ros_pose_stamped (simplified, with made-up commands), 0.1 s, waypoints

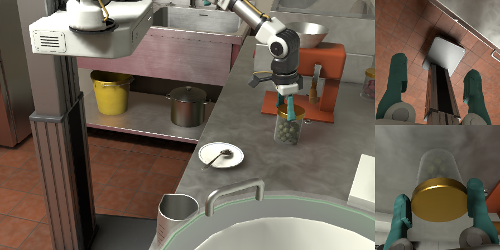R 592 -171 1025, 17 4 -98, -26 96 0, 70. L 330 271 1223, 14 2 -99, 17 -99 0, 72. Camera 411 -1220 1533, -8 87 -48, 99 10 3
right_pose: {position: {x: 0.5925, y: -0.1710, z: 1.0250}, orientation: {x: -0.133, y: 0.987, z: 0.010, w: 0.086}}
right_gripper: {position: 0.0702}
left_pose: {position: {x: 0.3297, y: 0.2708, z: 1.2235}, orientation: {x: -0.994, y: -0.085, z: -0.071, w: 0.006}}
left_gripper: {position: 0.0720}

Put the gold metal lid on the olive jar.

right_pose: {position: {x: 0.5925, y: -0.1708, z: 1.0230}, orientation: {x: -0.129, y: 0.988, z: 0.011, w: 0.084}}
right_gripper: {position: 0.0720}
left_pose: {position: {x: 0.3288, y: 0.2706, z: 1.2232}, orientation: {x: -0.994, y: -0.084, z: -0.064, w: 0.004}}
